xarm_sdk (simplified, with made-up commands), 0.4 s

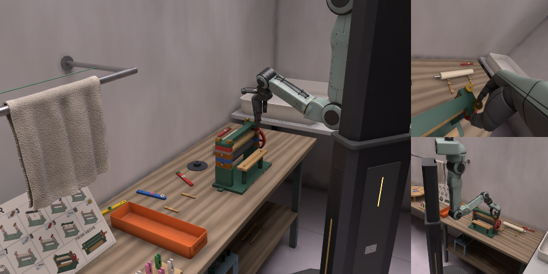R 498 122 237, 0 0 -100, 95 -31 0, 21, tips 19 28 149, 20 85 150, 8 53 88, -14 48 79. Base. Camera -1038 856 866, 88 -27 -39, -31 -95 -3
arm.set_servo_cartesian([497.6, 122.2, 237.3, 179.9, -0.2, 72.1])
arm.set_gripper_position(158)
arm.move_thumb(19.3, 28.3, 149.0)
arm.move_index(19.9, 84.9, 150.1)
arm.move_middle(8.2, 52.8, 88.0)
arm.move_ring(-13.6, 48.2, 79.0)
base.move(0.0, 0.0, 0.0)

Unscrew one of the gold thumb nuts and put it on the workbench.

arm.set_servo_cartesian([472.1, 146.6, 238.5, 180.0, -0.1, 71.8])
arm.set_gripper_position(146)
arm.move_thumb(19.5, 28.4, 149.0)
arm.move_index(20.1, 81.3, 149.8)
arm.move_middle(8.2, 52.9, 89.1)
arm.move_ring(-13.6, 48.3, 78.9)
base.move(-0.3, 0.0, 0.0)
